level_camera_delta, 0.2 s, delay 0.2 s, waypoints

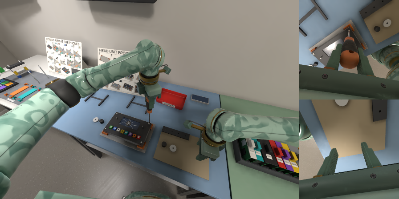R 209 472 155, 0 100 -1, 35 1 94, 52. L -1 350 314, 0 100 0, 39 0 -92, 31. Base. Camera 568, 0 72 69, 100 0 0

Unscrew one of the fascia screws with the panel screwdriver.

R499499501501500501500 L500508500500511500469 B500500501
